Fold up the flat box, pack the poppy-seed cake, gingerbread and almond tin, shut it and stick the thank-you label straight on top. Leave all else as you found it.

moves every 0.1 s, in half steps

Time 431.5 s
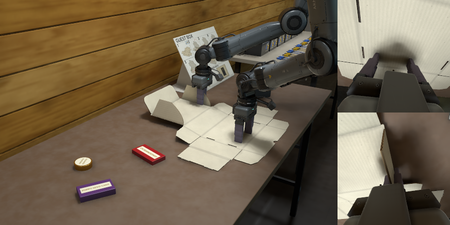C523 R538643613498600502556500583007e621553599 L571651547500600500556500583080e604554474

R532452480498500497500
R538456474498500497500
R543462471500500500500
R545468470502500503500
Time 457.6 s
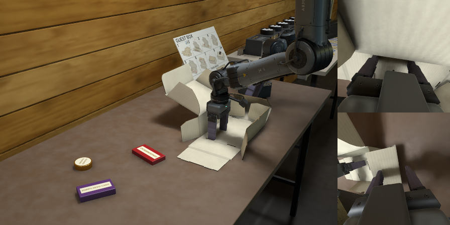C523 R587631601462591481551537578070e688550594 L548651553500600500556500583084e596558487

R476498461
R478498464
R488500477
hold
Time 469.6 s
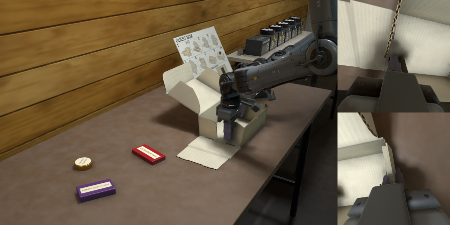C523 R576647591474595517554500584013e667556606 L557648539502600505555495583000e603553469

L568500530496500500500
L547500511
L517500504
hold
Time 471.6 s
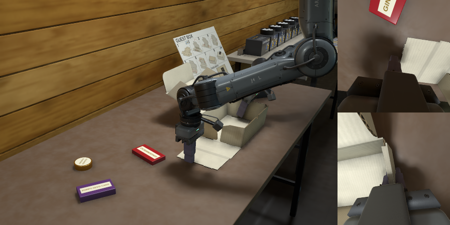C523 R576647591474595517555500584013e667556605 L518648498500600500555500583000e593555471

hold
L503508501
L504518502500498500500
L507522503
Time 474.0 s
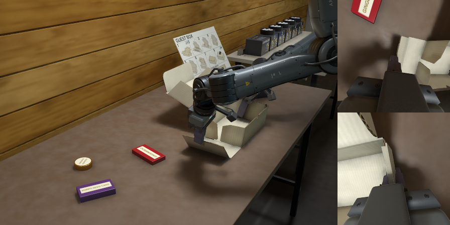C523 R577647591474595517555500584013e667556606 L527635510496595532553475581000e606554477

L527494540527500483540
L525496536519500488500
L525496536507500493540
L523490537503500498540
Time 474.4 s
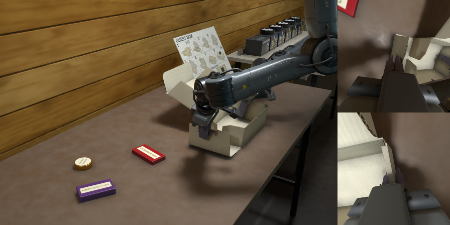C523 R577647591474595517555500584013e667556606 L532634518502591542550463578015e603556482

L522484536502500499540
L523486537500500500540
L524492539500500500534
L527498540e528494522
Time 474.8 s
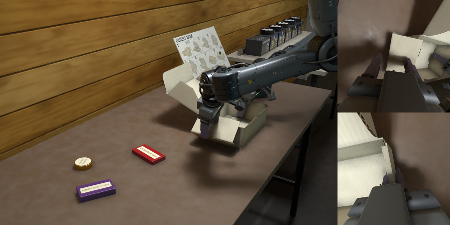C523 R576647591474595517555500584013e667556606 L537631526502591542550463578070e609555485

L526498538e528492522
L524498539e527492514
L523500537e522492498
L515500524e512496493
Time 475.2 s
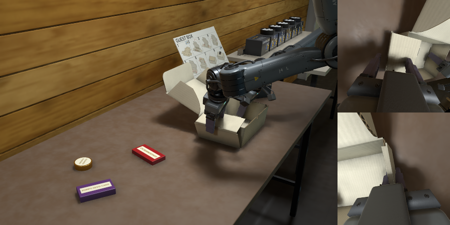C523 R577647591474595517555500584013e667556606 L543631534503591542550462578070e614553488

hold
hold
hold
L512498519507500496500e496500493
L524496539512500493500e494500490
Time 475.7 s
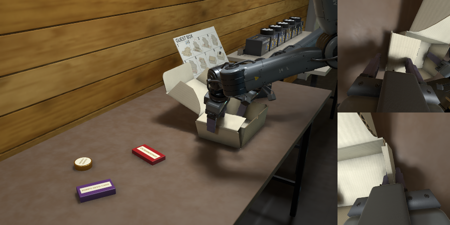C523 R576647591474595517555500584013e667556606 L544631536504590544550460577070e614553487

L529494546512500493500e501500502
L529494543
L517508527492500505500
L505524511478500514500
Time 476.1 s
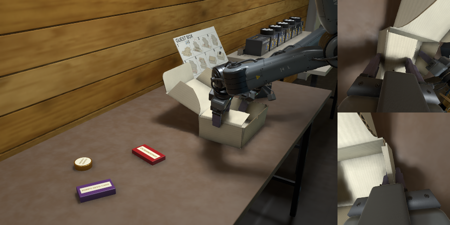C523 R576647591474595517555500584013e667556606 L549631544505589546549458576070e617552487

L501530502474500519500
L499530498472500520500
L498532501474498523500
L495534503476498526500
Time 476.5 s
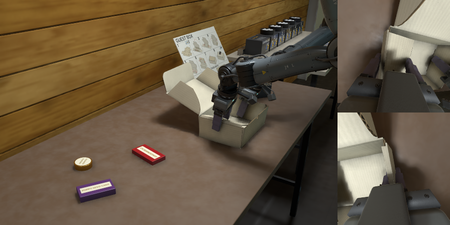C523 R576647591474595517555500584013e667556606 L549637546491596528553481582070e615551474

L490538499479498527500
L485540495485498526460
L486528492492500517460
L486514490497500507460
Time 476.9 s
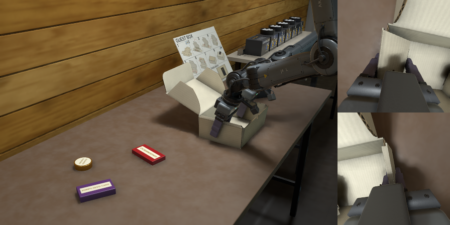C523 R576647591474595517555500584013e667556605 L547645545475595517555499584066e605553468

L485506488499498503460
L489506490500500500490
L493506493500500500490
L492508491500498500490
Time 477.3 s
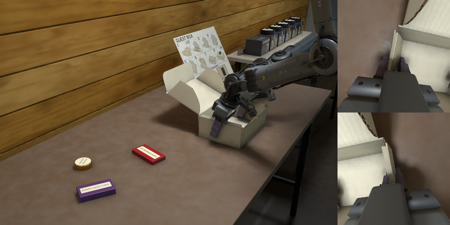C523 R577647591474595517555500583013e667556605 L544646543474595517555500584029e604552467

L490510492500500500490
L489508490498500501460
hold
hold
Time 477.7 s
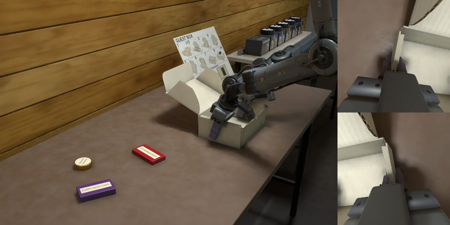C523 R576647591474595517555500583013e667556605 L543647541475595517554500584015e604553467

hold
L497500499
hold
hold
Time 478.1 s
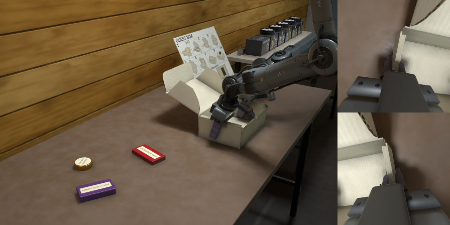C523 R576647591474595517555500583013e667556605 L543647541475595517555500584013e604553467

hold
hold
hold
hold
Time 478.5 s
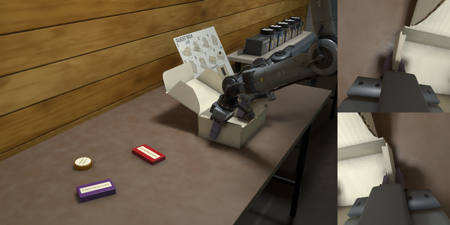C523 R576647591474595517555500583013e667556605 L543647541474595517555500584013e604553467

hold
R500500500500498500517 L500500500500498500518
hold
hold
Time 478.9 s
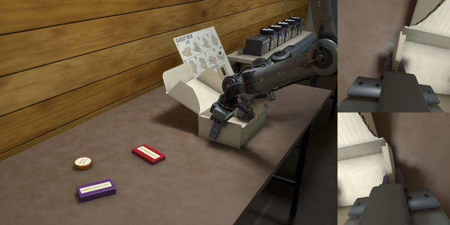C523 R576647591474595517555500584013e667556605 L543647541474595516555500584013e604553467

hold
L499500498
R500500500
R500500504502500499500 L498500497498500501500
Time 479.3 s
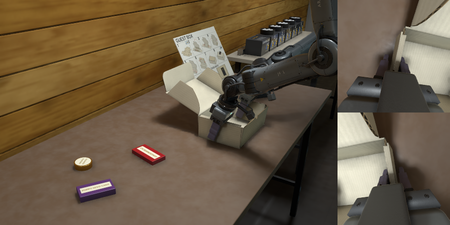C523 R576647591474595517555500584030e667556605 L542647541474595516554500584031e604553467

R502502511505500497500 L496502493496500505500
R502502515507500496500 L493504488494500506500
R502504515507500496500 L492504486492500505500
R503506512507500496500 L494506490
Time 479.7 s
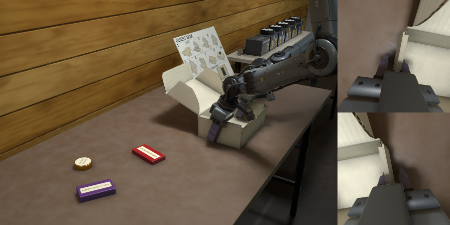C523 R577648593477595521554495584030e665557607 L541648539471595512554506584031e602553467

R501508509 L496510493497500502500
R501512506 L497514495
R501516506 L497516495
R501518506 L497518495
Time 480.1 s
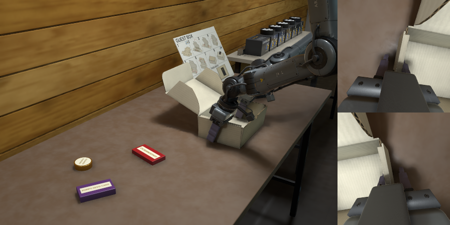C523 R577649593478595522554494584030e664557606 L541648539471595511554506584031e601553467

R501518506 L497520495
R501522506 L497522495
R500524507 L495524496
R501524509 L495526496
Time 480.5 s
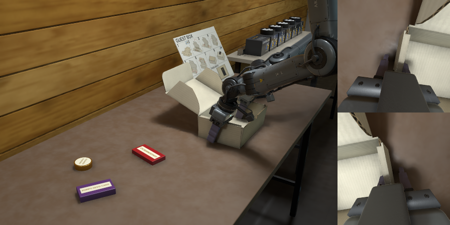C523 R577649593478595521554494584030e664557606 L542649539472595511554506584031e601553468

R501524509
hold
hold
hold
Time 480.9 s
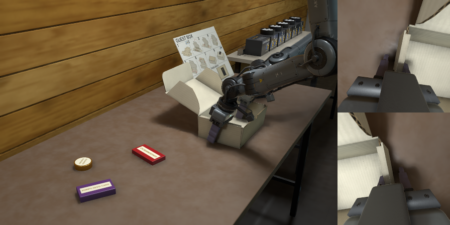C523 R577649593479596520554494584030e664557606 L542649539473596511554506584031e601553468

hold
hold
hold
hold
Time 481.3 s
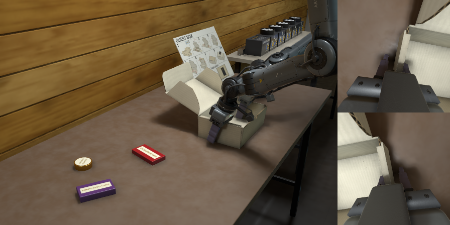C523 R577649593479596520554494584030e664557606 L542649539473596511554506584031e601553468

hold
hold
hold
hold
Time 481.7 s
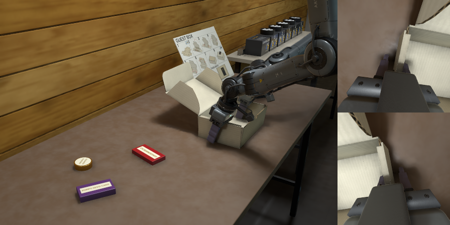C523 R577649593479596520554494584030e664557606 L542649539473596511554506584031e601553468

hold
hold
hold
hold
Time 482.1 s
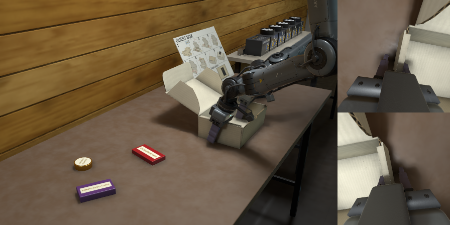C523 R577649593479596520554494584030e664557606 L542649539473596511554506584031e601553468

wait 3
R500522512 L492524495
R501522513
L491524494
hold
hold
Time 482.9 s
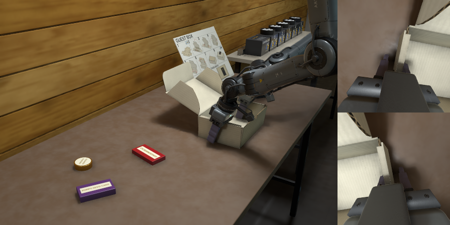C523 R577649593479596520554494584030e664557606 L542649539473596511554506584031e601553468

hold
hold
hold
L492526495
R499522510
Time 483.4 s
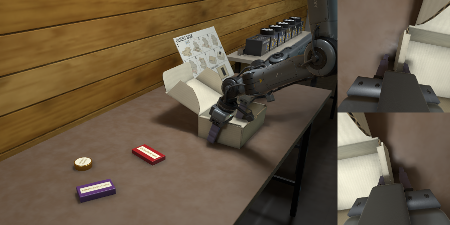C523 R577649593479596521554494584030e664557606 L542649539473596511554506584031e601553468

L493528497
hold
hold
hold
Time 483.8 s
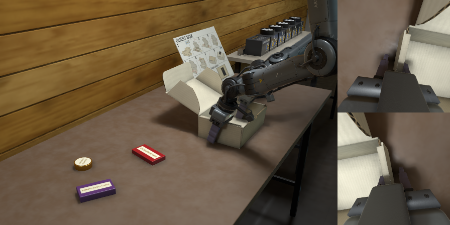C523 R577649593479596520554494584030e664557606 L542649539473596511554506584031e601553468

R499520510 L493516497
R500518512 L492506495
R500516512 L492498495
R500514512 L491492494
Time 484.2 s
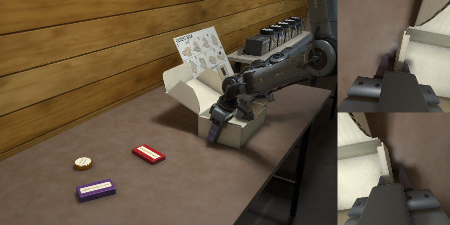C523 R577649593479595521554494584030e664557606 L541648539472595511554507584031e601553468

L493494493
L494498494
hold
L493502493
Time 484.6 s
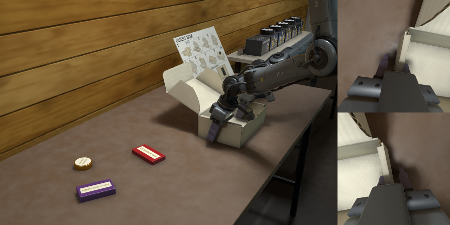C523 R577649593479595521554494584030e664557606 L541647539471595511554507584032e601553467

L493504493
L493506493
R502516511 L494508494
L494510494
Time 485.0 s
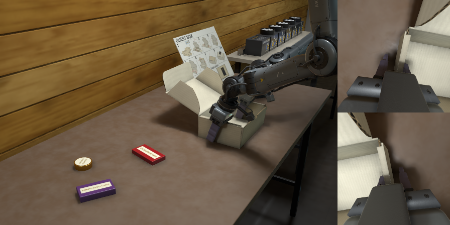C523 R577649593479595521554493584030e664557606 L541648539471595512554506584032e601553467

L494514494
L494516494
L494518494
L494520494
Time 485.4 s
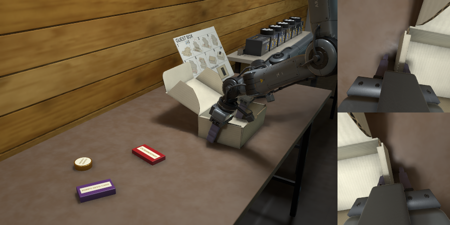C523 R577649593478595521554494584030e664557606 L541649539471595512554506584032e602553467

L494522494
L494524494
L494524494
hold
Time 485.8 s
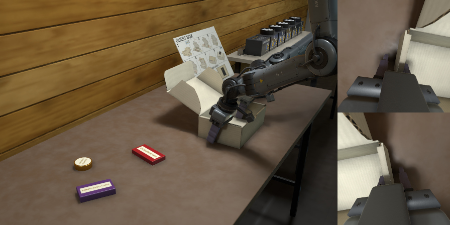C523 R577649593478595521554494584030e664557606 L541649539472595512554506584031e602553468

hold
hold
R502516511504500502540 L494522494499500503540
R502516511504500502540 L492522495499500503540
R502516511504500502540 L492522495499500506540
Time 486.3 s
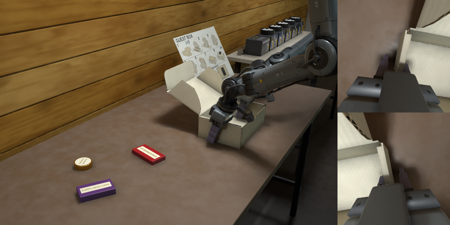C523 R577649593478595521554494584030e664557606 L541649539473596512554505584031e602553468

R502516511504500502540 L492522495499500506540
R502516511504500502536 L492522495500500504540
L492522495500500504535
hold
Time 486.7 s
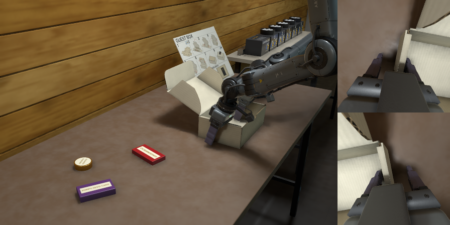C523 R577649593479595522554493584070e664557606 L541649538473596511554506584069e601553468

hold
hold
hold
R503494505499498503500 L497500499504500502500
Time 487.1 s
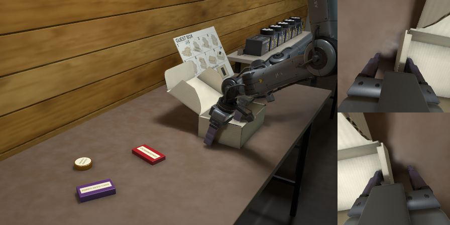C523 R577649593479595522555493584075e664557606 L541649538473596511554506584075e601553468

R506456494495500503500e527492521 L506462501506500499500
R511422484492500503500 L519426500507500496500
R520408478490500499500 L526410493503500493500
R532416492491500496495 L520416476499500491495
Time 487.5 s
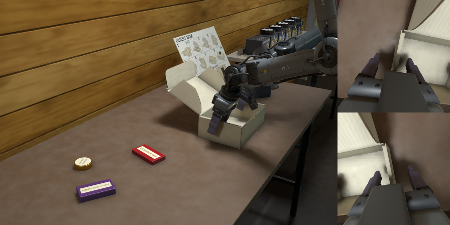C523 R580634591478596516555498584075e671555611 L545636538476596513554502584075e606550462

R544428517491500494500 L508424460498500489500
R550446542492500491500 L491442447498494489500
R554470563494500490500 L472466437498484489500
R553488578493500488500 L464486435497476488500
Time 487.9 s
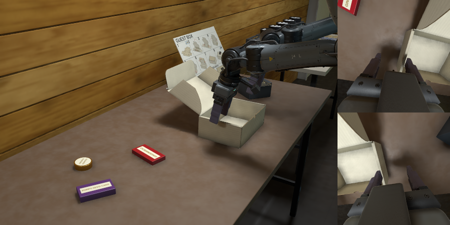C523 R590622599484598510554500584070e685550609 L543623526483598511549499587070e617546462

R554498582493500488500 L465496440498470489500
R544504562495500492500 L463500445498468489500
R522502531499500494500 L464502447498468489500
L473500460499476494500
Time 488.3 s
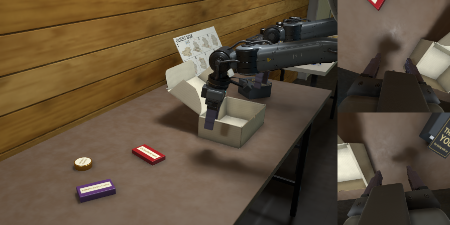C523 R599622612491599505554500584070e691548590 L535622513490599507527496596070e624548480

L487500482498490497500
hold
hold
R498502501
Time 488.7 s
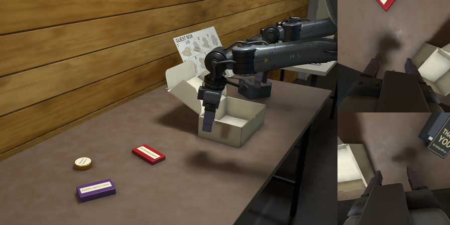C523 R599622612492599506554500584070e690548592 L533622511492599505523497597070e623549483

hold
hold
R498502501
hold
hold
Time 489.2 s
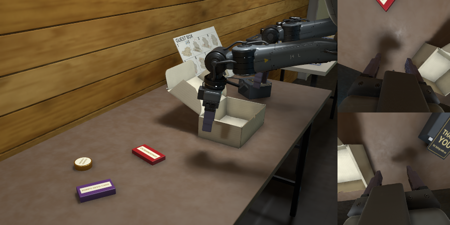C523 R599622612492599506554500584070e690549591 L533622511491599505523497597070e623549482

hold
hold
Le494500487
Le488502477
Le485504476
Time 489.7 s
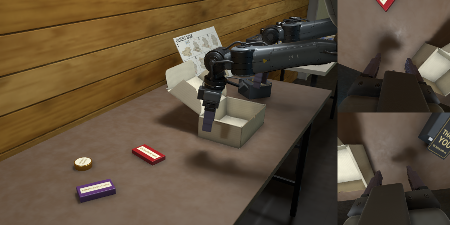C523 R599622612492599506554500584070e690548591 L533622511491599505523497597070e622549479

Le485504479
Le482504478
R500494500 L493500497502498499510e481506488
R499456498 L461490475503490501500e477518543
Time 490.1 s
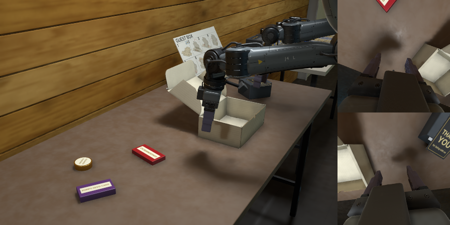C523 R599620612492599506554500584070e690548591 L532622510491599506521496598070e617550475

R498414501 L428480456503482501500e466528597
R499396503 L413478451502480499500e448528613
R499400503 L412478449502480499500e427522595
R500440500 L414476445502480499500e415516567
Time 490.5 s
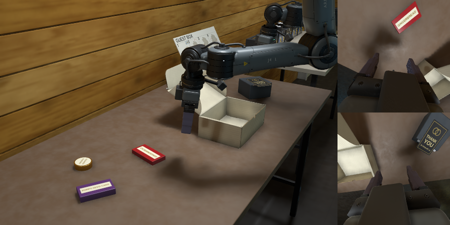C523 R599599612491599506554500584070e693547595 L513617499490599507506494600080e606556496

L412474442502478499500
L410474443502478499500
L408474444500480500500
L410476446500480500500
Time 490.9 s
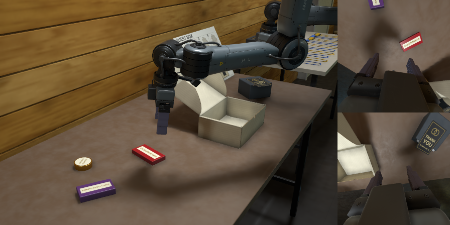C523 R599599612491599506554500584070e693547596 L493611486490599507490492599080e585558503

L413476444503478501500
L412474446503478501500
R500500500 L412474446502480499500
L411476445502480499500
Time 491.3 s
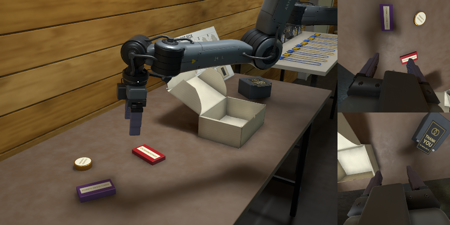C523 R599599612491599506554500584070e693547596 L473606474490599508474490596080e565556497

L411476445503480501500
L412476446503480501500
L419476449501480502500
L452484469500488500500
